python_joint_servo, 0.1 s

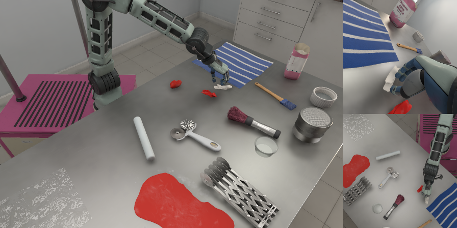R joints 49 8 33 110 3 27 -12, 827 -234 43, 0 0 -100, 99 -15 0, 19, tips 13 23 105, 17 55 106, 3 56 105, -11 55 102, -23 57 92. Camera 626 -1106 697, -1 71 -71, 100 1 0
arm.servo_j([0.856, 0.138, 0.572, 1.913, 0.052, 0.471, -0.203])
arm.gripper.move(0.019)
arm.move_thumb(0.013, 0.023, 0.105)
arm.move_index(0.017, 0.055, 0.106)
arm.move_middle(0.003, 0.056, 0.105)
arm.move_ring(-0.011, 0.055, 0.102)
arm.move_little(-0.023, 0.057, 0.092)

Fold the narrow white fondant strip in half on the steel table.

arm.servo_j([0.848, 0.148, 0.569, 1.931, 0.046, 0.437, -0.197])
arm.gripper.move(0.016)
arm.move_thumb(0.013, 0.026, 0.104)
arm.move_index(0.017, 0.052, 0.105)
arm.move_middle(0.003, 0.055, 0.104)
arm.move_ring(-0.011, 0.052, 0.102)
arm.move_little(-0.023, 0.054, 0.092)
